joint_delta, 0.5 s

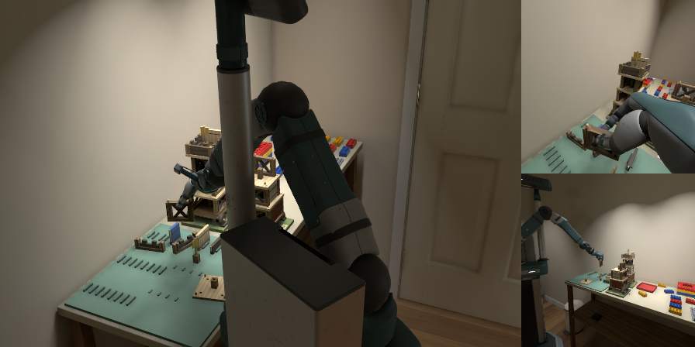R joints -86 34 103 -9 51, 66 668 211, -44 42 -79, 67 74 2, 1, tips 15 35 125, 16 57 126, 7 45 63. Torso joints 677. Base. Camera -517 -528 931, 52 73 -44, 80 -60 -3

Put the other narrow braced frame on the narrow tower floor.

R599478466554499499t501509498i501491497m500500500 B500500500
